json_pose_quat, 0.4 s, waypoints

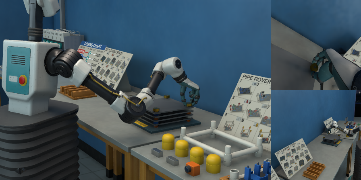R 545 -512 108, 1 1 -100, 82 -58 0, 23, tips 12 25 123, 25 61 126, 5 63 125, -10 40 61, -21 39 55. Base. Camera -1244 -1319 615, 83 52 -22, 53 -85 0
{"arm": {"position": [0.545, -0.512, 0.108], "rotation": [0.001, -0.888, -0.460, -0.005], "gripper": 0.023, "thumb": [0.012, 0.025, 0.123], "index": [0.025, 0.061, 0.126], "middle": [0.005, 0.063, 0.125], "ring": [-0.010, 0.040, 0.061], "little": [-0.021, 0.039, 0.055]}, "base": [0.000, 0.000, 0.000]}

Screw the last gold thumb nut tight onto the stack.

{"arm": {"position": [0.542, -0.512, 0.108], "rotation": [0.001, -0.961, -0.275, 0.001], "gripper": 0.008, "thumb": [0.019, 0.054, 0.113], "index": [0.021, 0.041, 0.117], "middle": [0.005, 0.044, 0.117], "ring": [-0.010, 0.041, 0.057], "little": [-0.021, 0.041, 0.052]}}
